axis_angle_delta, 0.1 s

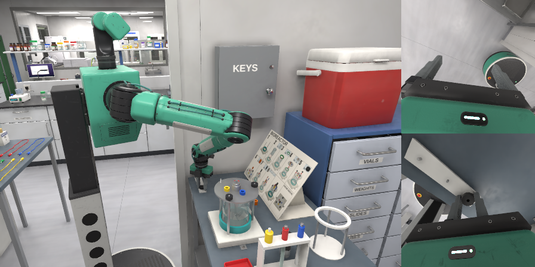R 421 -124 23, 0 -1 -100, 60 -80 1, 27. L 482 628 130, 0 0 -100, 0 -100 0, 110. Base. Camera -71 -1137 736, 41 84 -35, 90 -44 -2

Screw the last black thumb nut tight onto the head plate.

right position: 0.0 0.0 0.5; rotation: 0.68 0.10 0.73 0.4; gripper: 0.0
left position: 0.0 0.0 0.0; rotation: 0.96 0.27 -0.01 0.1
